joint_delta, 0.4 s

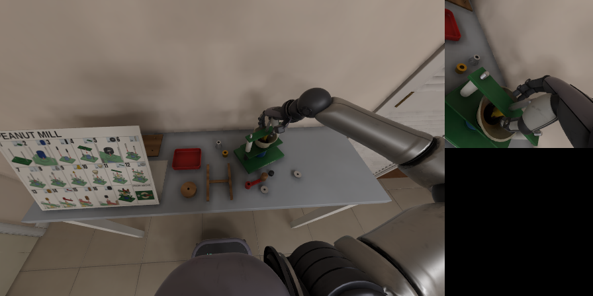R joints 126 72 61 116 -91 -56 22, 489 -195 172, 0 0 -100, 92 40 0, 40, tips 12 13 105, 21 65 105, 5 66 106, -8 34 55. Torso joints 760. Base. Head -4 54. Camera 124 -7 574, 59 -4 -81, -7 -100 0

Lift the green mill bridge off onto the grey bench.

R495503494505490509503501t500500500m500500500r500500500
